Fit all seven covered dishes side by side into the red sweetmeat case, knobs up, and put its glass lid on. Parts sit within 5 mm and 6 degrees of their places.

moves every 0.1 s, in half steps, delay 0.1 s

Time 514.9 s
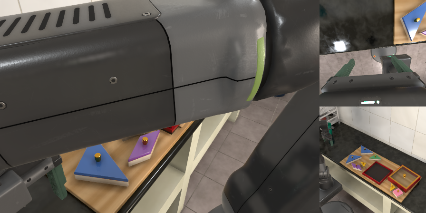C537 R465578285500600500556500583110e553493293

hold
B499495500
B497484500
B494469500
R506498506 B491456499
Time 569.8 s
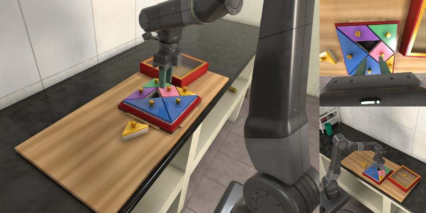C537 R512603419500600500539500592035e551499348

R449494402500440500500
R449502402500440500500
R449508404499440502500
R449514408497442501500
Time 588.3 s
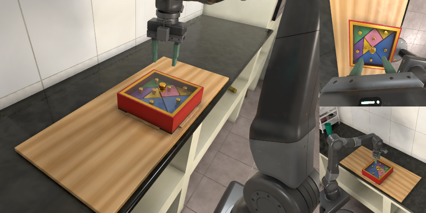C537 R512582420500600499594499467055e555497343

hold
hold
hold
hold
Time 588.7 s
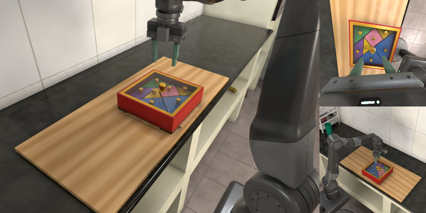C537 R512582420500600499594499467055e555497343

hold
hold
hold
hold
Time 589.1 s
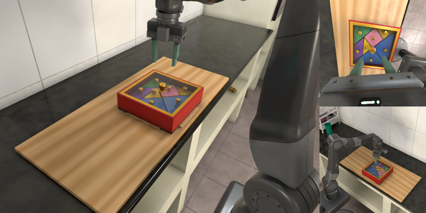C537 R512582420500600499594499467055e555497343

done
